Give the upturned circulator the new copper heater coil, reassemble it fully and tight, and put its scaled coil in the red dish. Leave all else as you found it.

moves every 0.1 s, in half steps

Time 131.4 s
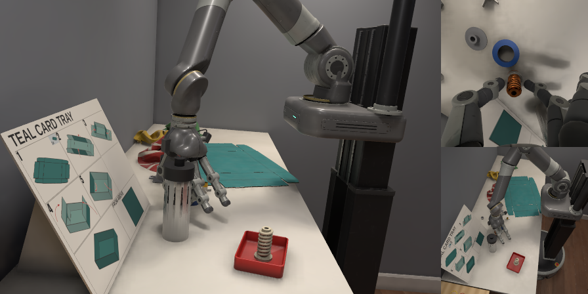C514 R479590486500600500576500435039t500468676i530625657m500530678r470623658e508441536

Rm500495500
Rt500505500m500495500
R500500500500502500500t500505500m500495500
Rm500495500
Rt500499500m500495500
Rt500502499i500499501m500495498r500501499
Rt500507498i500496504m500489496r500498502
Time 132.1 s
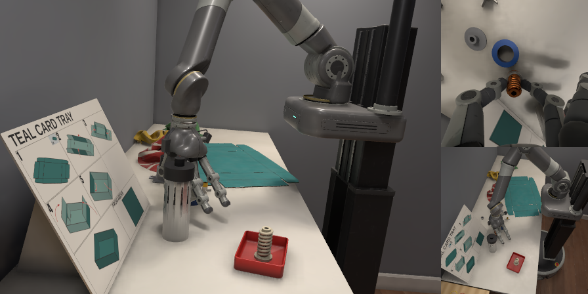C514 R480591486500600500576500434026t500473676i530625657m500522679r470623658e508441536

Rt500512496i500493506m500484493r500494505
Rt500512496i500491507m500484494r500491507
R500496500t500512496i500490508m500483494r500491507
R500484500i500493505r500493505
R501466502i500497502
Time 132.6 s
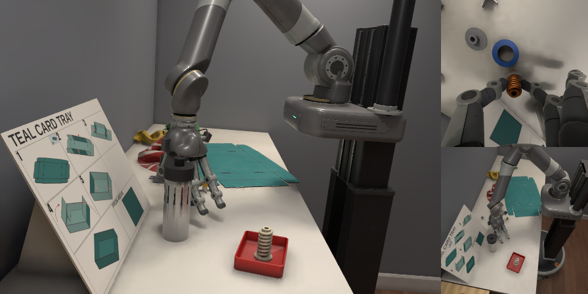C514 R479589486500600500575500434023t500475675i530610669m500521678r470609669e509441537

R500442509i500498501r500499501
R496422520500498500500i500497502
R491414536500496500500i500496502
R488418551499496498500
R485422564499494498500i500497502
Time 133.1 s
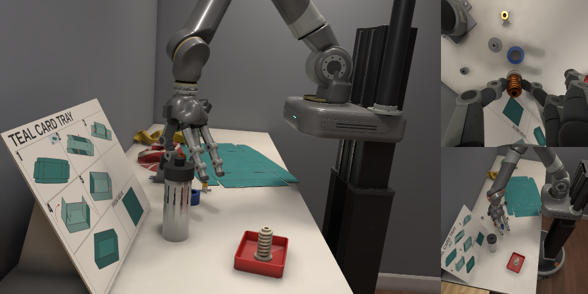C514 R478571492499600500577501436023t500475675i530606671m500521678r470608670e520429548

R483424569502492499500i500495502
R484424571502492499500
R484424571501494497500
R482426572501494497500i500495502
R481426573500494500500i500495502
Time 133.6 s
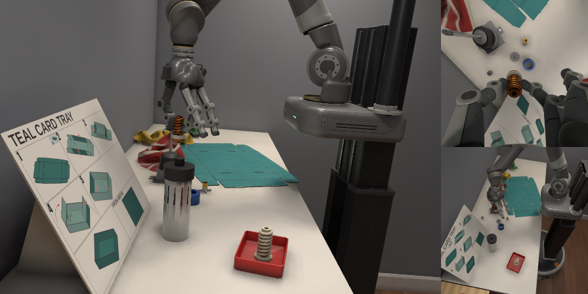C514 R473548513500600500582500442023t500475675i530599674m500521678r470608670e536419559

R481426573500492500500
R483430573502492499500
R481444579502492499500
R479462582502492499500
R479486578502492499500
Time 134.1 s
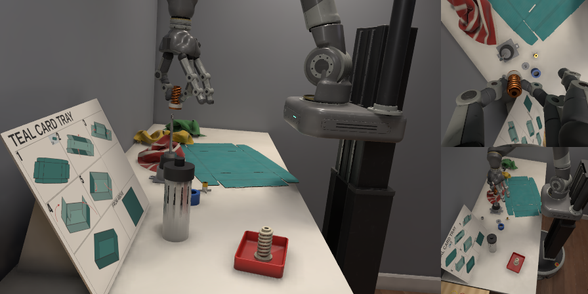C514 R468532534499600500586501449023t500475675i530595676m500521678r470608670e550414563

R484508566499494498500
R490518543
R495518521
R500510504503498501500
hold
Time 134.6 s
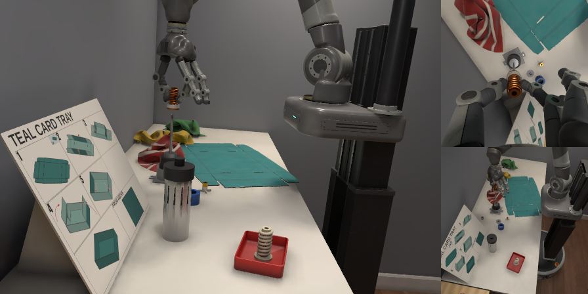C514 R466535544500600499587499451023t500475675i530595676m500521678r470608670e547415567

hold
hold
hold
R497500499
R496504500501500497500
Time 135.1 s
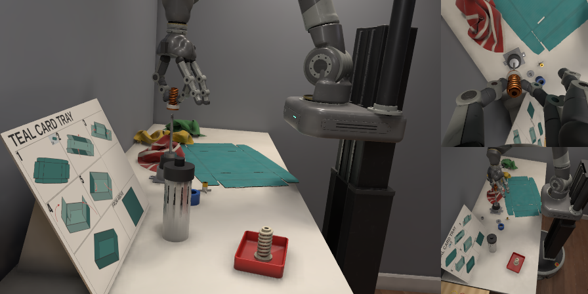C514 R466535544500600500588500452023t500475675i530595676m500521678r470608670e547415567

R498508501
R498508501
R500508500
R502510499
R500510500
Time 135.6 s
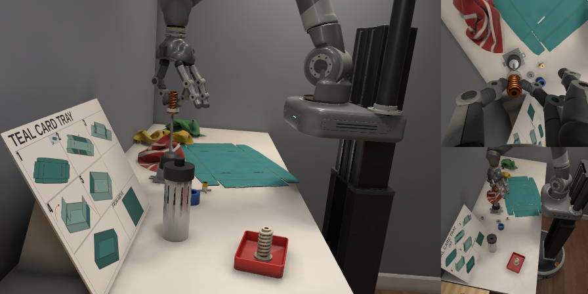C514 R466538544501600501588499452023t500475675i530595676m500521678r470608670e545416568

R500510500
R500510500
R500510500
R500510500
R500510500
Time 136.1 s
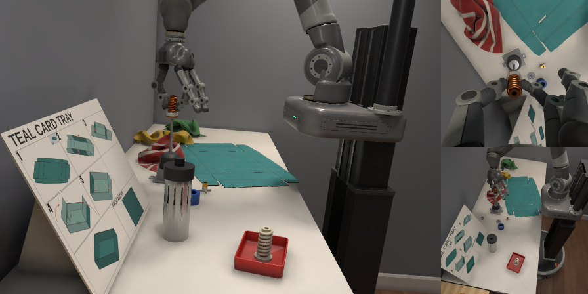C514 R465541544501600501588499452023t500475675i530595676m500521678r470608670e543417569

R500510500
R500508500
R500504500
hold
hold
R500508500
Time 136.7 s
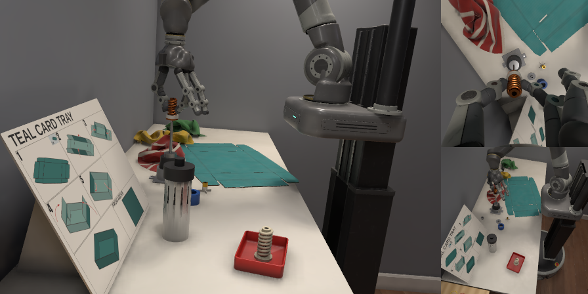C514 R465543544501600501588499452023t500475675i530595676m500521678r470608670e542418569

R500520500
R500536500
R500546500
R500552500
R500552500
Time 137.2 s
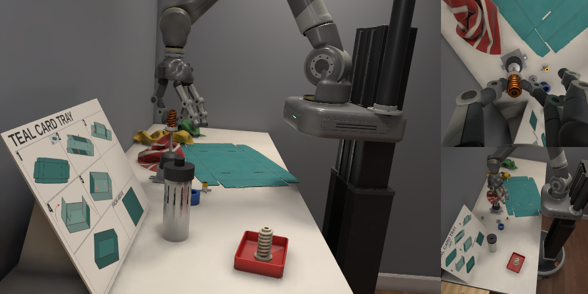C514 R465553544502600501588499452023t500475675i530595676m500521678r470608670e535421571

R500552500
R500552500
R501548502500500500500
R502540499
R502526499
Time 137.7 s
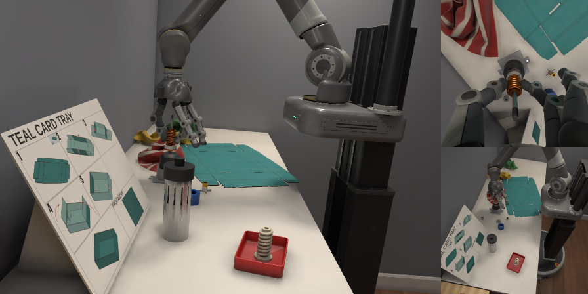C514 R465567544502600501588499452023t500475675i530595676m500521678r470608670e526427573

R502514499
hold
hold
Rt500508497m500487495
R500500500500502500500t500503499m500495498
Rt500499500m500501500
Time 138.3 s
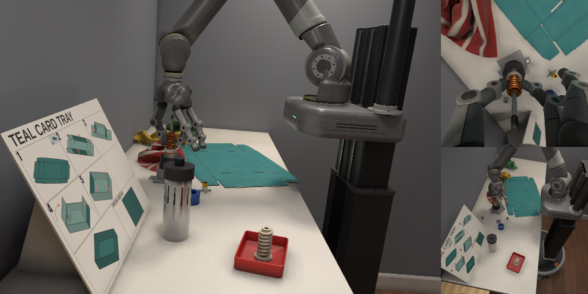C514 R465569544502600500587499451023t500475675i530595676m500521678r470608670e525428573

Rt500498500m500502500
Rt500497500m500503500
R501498502500502500500t500499500m500500499
R501486502t500495500i500504498m500506500r500502499
R500470500t500487500i500515492m500514500r500509493
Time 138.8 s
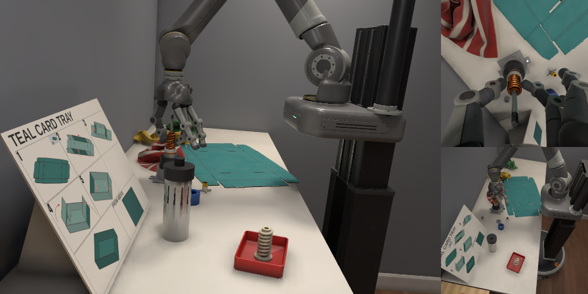C514 R465567544502600500587499450032t500471676i530597675m500526678r470610669e526427573

R500444500t500486500i500517491m500516500r500507494
R500420500i500516490
R500406500t500494500i500514490r500513489
R501404497i500512490m500502500
R504416487499496498500i500509493
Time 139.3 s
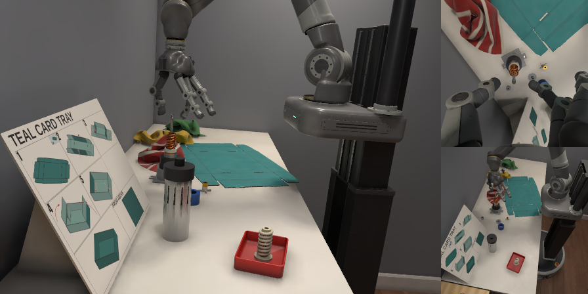C514 R466544544501600500587499451059t500458676i530620660m500540678r470618663e540418570

R512436471499490498500i500506496r500507494
R522466451500484500500r500506494
R529496434500478500500r500503497
R532526426500474500500r500503497
R532548430500476500500i500502498r500503497
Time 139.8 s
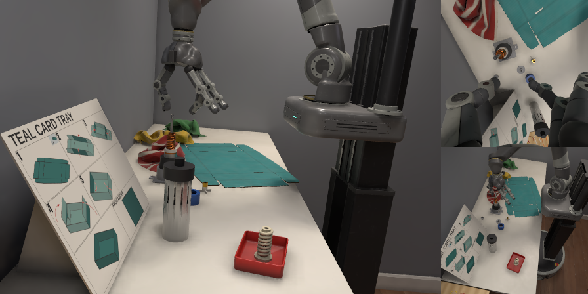C514 R473542528501600501595500468059t500458676i530623659m500540678r470618663e545415564

R529566438498480501500r500507494
R526576444498482501500
R525582447498482501500
R523584448498482501500r500503497
R524584450498482501500
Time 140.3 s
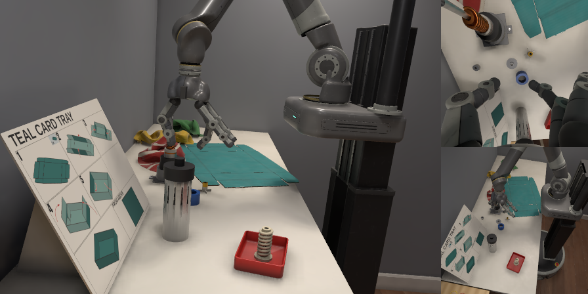C514 R480564512501600500599499486059t500458676i530623659m500540678r470624658e530422561

R524582450498484501500
R523578453501484502500r500503497
R520570456501484502500
R517550467498490501500
R511530481498494501500
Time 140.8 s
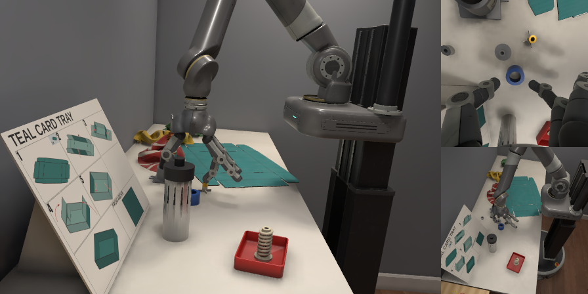C514 R485582501500600500600500498059t500458676i530623659m500540678r470622659e516432551

R505514493
hold
hold
hold
hold
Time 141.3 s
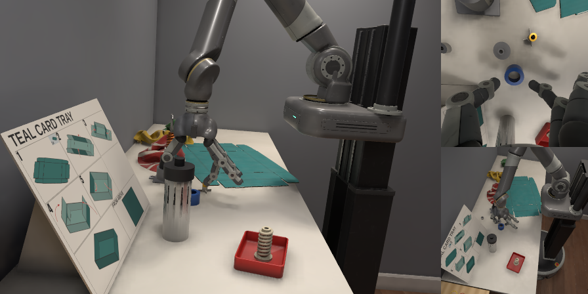C514 R486583500500600500600500499059t500458676i530623659m500540678r470622659e514433550

hold
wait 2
R500510500
R500524500
R498540501
R500546500e470530486
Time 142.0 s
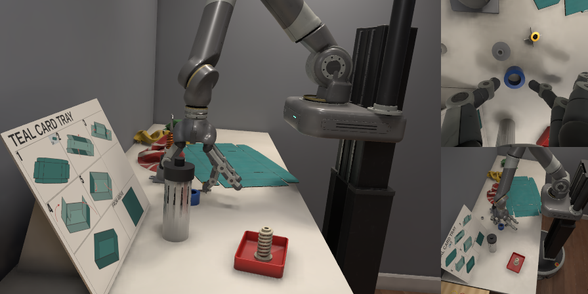C514 R486588500500600500600500499059t500458676i530623659m500540678r470622659e511436548

R500536500
R500520500t500504500i500502498m500496500r500502498
R500508500t500505500
R500502500m500496500
Rt500505500m500496500r500503497
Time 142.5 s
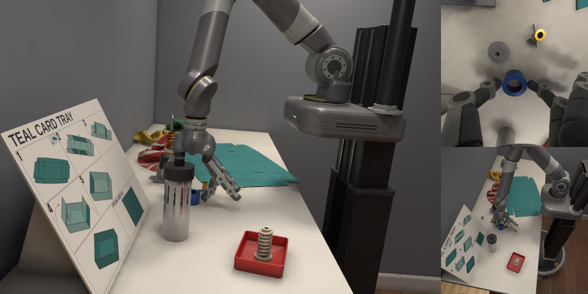C514 R486594500500600500600500499053t500461676i530622659m500537678r470621660e508440546

Rt500505500m500496500
R500498500500502500500t500505500m500496500
Rt500501500m500499500
R500500500t500505499i500501499m500491498r500502498
Rt500510497i500497502m500482495r500498501
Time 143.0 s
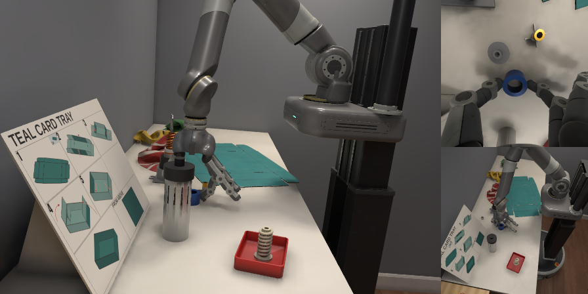C514 R486594500500600500600500498047t500465676i530622659m500535678r470621661e508440546

Rt500514496i500493506m500477493r500495504
Ri500492506m500479494r500493505
R500496500t500515496i500494505m500478494r500495504
R500484500i500495504r500497502
R499468503i500494504r500499500
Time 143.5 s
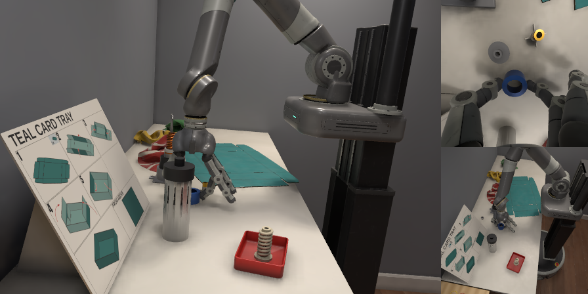C514 R485592500500600500600500498044t500466675i530612668m500533677r470609670e509439546

R494444514500504500500i500496503
R488422526500508500500
R484412539500512500500
R480412548500516500500
R477412552499516498500
